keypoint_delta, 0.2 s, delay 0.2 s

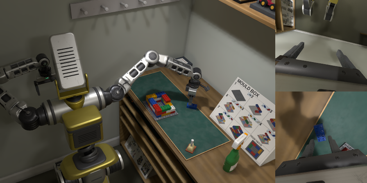R 374 1156 1356, -1 100 0, -30 -1 -96, 46. L -487 1041 1285, 0 100 0, -89 0 -46, 110. Base. Camera 1216, 2 63 78, 100 -3 0

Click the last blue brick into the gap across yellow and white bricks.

R501501500501499500502500500 B500500500
